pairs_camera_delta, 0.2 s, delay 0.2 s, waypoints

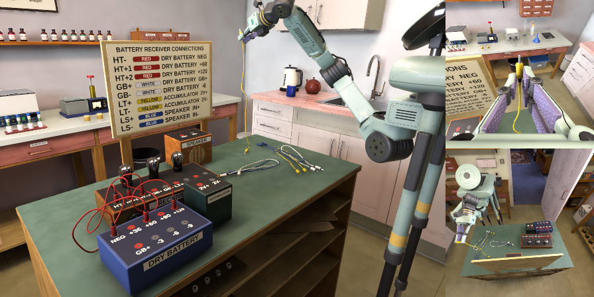R 85 -459 1201, -49 13 86, 84 -18 51, 10. Base. Camera 482, 1 -94 -35

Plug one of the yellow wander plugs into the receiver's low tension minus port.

position x=+16 y=+15 z=-14 rotation rx=-0.6 ry=-0.1 rz=-0.4 grip=-10 | base forward=+0 left=+0 turn_left=+0.0
